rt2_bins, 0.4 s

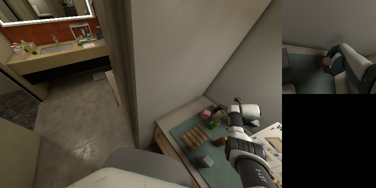R 497 -631 64, 0 0 -100, 20 -98 0, 38, tips 15 19 124, 23 72 125, 6 71 125, -10 42 57, -22 41 52. Base. Camera 70 10 719, 65 13 -75, 20 -98 0

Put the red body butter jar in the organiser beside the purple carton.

0 127 140 164 129 130 121 195 128 128 128 128 128 128 128 128 128 127 129 127 128 128 128 128 128 128
